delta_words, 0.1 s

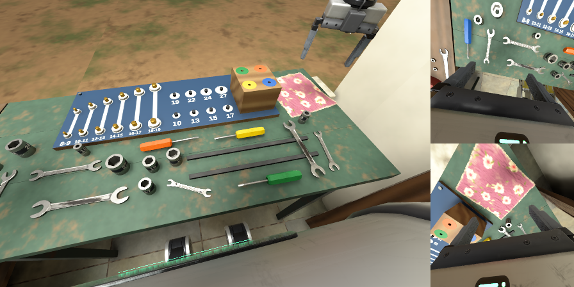R 316 235 463, -3 100 -1, 95 2 -32, 110. L -457 173 125, 0 100 0, 98 0 21, 110. Base. Head -12 55. Camera 389, 0 82 57, 100 0 0

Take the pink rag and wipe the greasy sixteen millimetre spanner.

R right 1 up 3 away 3 tipright 1 L right 0 B500500500
